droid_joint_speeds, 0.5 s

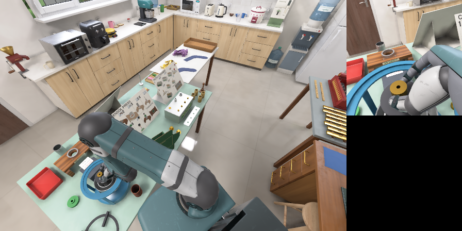R joints -35 59 127 -64 62, 451 322 253, 12 73 -67, 99 -17 0, 12, tips 15 27 124, 16 64 125, 7 45 62. Torso joints 894. Base. Camera 5 131 1063, 55 -36 -76, -55 -84 0

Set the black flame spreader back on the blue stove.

[0.00, 0.16, -0.10, -0.06, -0.01, 1.00, 0.000, 0.000, 0.000, 0.000, 0.000, 0.000, 0.000, 0.000, 0.000, 0.000, 0.000, 0.000, 0.000]
